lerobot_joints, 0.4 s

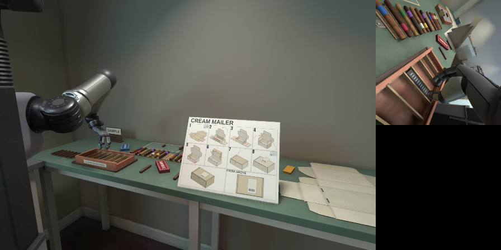R joints 122 20 32 93 125 87 -18, 435 -171 82, -14 9 -99, -51 -86 0, 22, tips 13 22 105, 20 57 105, 6 57 106, -8 34 55. Torso joints 793. Base. Camera -616 -473 411, 97 -14 -20, -14 -99 1
{"j1.pos": 121.5, "j2.pos": 19.7, "j3.pos": 32.4, "j4.pos": 92.9, "j5.pos": 124.9, "j6.pos": 87.3, "j7.pos": -18.3, "grip.pos": 28, "thumb_x.pos": 12.5, "thumb_y.pos": 22.0, "thumb_z.pos": 104.8, "index_x.pos": 20.1, "index_y.pos": 57.0, "index_z.pos": 105.4, "middle_x.pos": 5.8, "middle_y.pos": 56.7, "middle_z.pos": 105.6, "ring_x.pos": -8.3, "ring_y.pos": 33.9, "ring_z.pos": 55.1, "t1.pos": 792.6, "forward.pos": 0.0, "left.pos": 0.0, "turn_left.pos": 0.0}

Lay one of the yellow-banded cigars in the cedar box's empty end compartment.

{"j1.pos": 130.4, "j2.pos": 33.5, "j3.pos": 19.6, "j4.pos": 101.9, "j5.pos": 113.5, "j6.pos": 82.5, "j7.pos": -24.3, "grip.pos": 27, "thumb_x.pos": 13.1, "thumb_y.pos": 22.5, "thumb_z.pos": 104.9, "index_x.pos": 20.0, "index_y.pos": 57.1, "index_z.pos": 105.4, "middle_x.pos": 5.8, "middle_y.pos": 56.6, "middle_z.pos": 105.6, "ring_x.pos": -8.3, "ring_y.pos": 33.9, "ring_z.pos": 55.2, "t1.pos": 793.4, "forward.pos": -0.1, "left.pos": -0.2, "turn_left.pos": 0.0}
